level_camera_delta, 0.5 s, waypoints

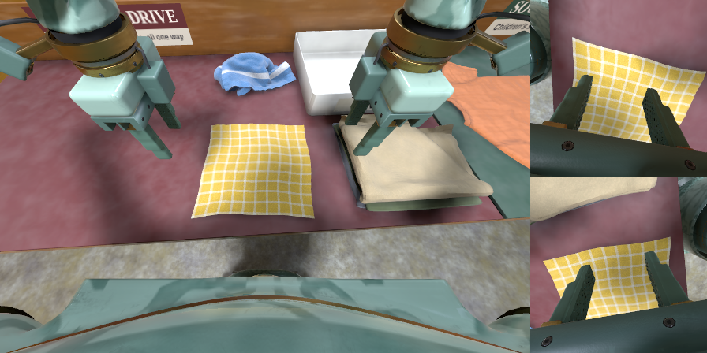R 154 226 201, 1 100 1, 1 1 -100, 55. L -162 229 197, 0 100 -1, 0 1 100, 55. Base. Head 0 62. Camera 405, 0 88 47, 100 0 0

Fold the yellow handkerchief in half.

R500500500500500500500 L501500500500500500500 B502517498
